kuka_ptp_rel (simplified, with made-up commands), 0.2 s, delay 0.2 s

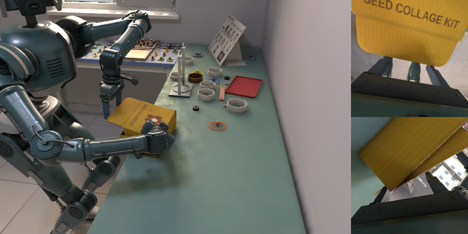R joints 56 30 -54 63 123 -82 -51, 519 -82 841, -23 89 -40, -85 2 52, 82. L joints 104 8 -101 106 -73 78 92, 323 -38 880, -10 1 -99, -4 -100 -1, 94. Torso joints 302. Base. Camera 772 -913 1415, -19 84 -51, 98 22 0

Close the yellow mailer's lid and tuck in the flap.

R: PTP_REL {A1 2.08, A2 -2.81, A3 -0.02, A4 -6.28, A5 -0.48, A6 -2.05, A7 -2.15}
L: PTP_REL {A1 -0.38, A2 -0.25, A3 -0.03, A4 -2.73, A5 0.10, A6 0.68, A7 -2.35}
